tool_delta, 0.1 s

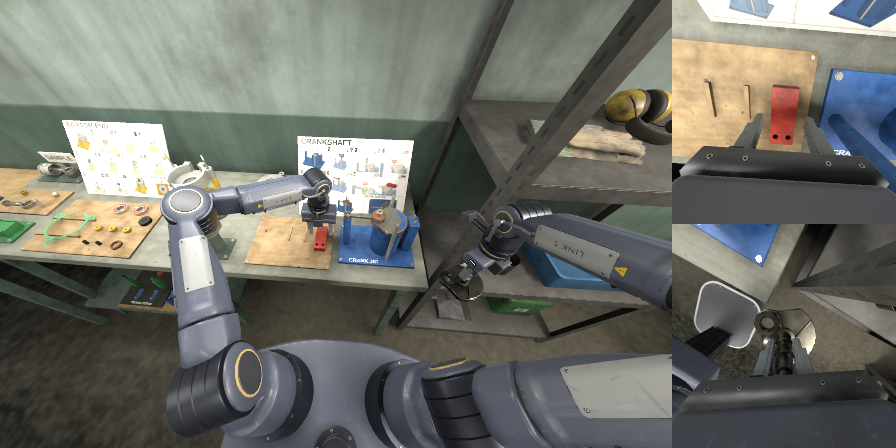R 357 554 278, 0 100 0, 88 -1 48, 23. L -55 643 487, 0 100 -1, 100 0 -9, 58. Base. Head 4 51. Camera 997, 0 78 63, 100 0 0

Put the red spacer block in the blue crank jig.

R500500497500500500477 L500500521 B500500500
